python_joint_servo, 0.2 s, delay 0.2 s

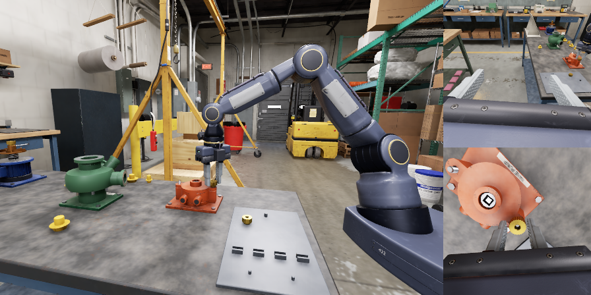R joints 3 35 -26 78 -4 62 48, 506 -413 916, 0 0 -100, -94 -34 0, 34. L joints 40 -38 -16 124 56 80 75, 274 298 1201, 84 -48 -24, -51 -86 -7, 110. Torso joints 479. Base. Camera 682 234 1145, -30 -94 -17, -95 30 2
right.servo_j([0.057, 0.605, -0.460, 1.360, -0.073, 1.082, 0.830])
right.gripper.move(0.034)
left.servo_j([0.700, -0.670, -0.282, 2.166, 0.975, 1.388, 1.305])
left.gripper.move(0.110)
torso.move(0.479)
base.move(0.000, 0.000, 0.000)

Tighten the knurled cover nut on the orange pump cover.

right.servo_j([0.185, 0.577, -0.258, 1.364, -0.203, 1.087, 0.017])
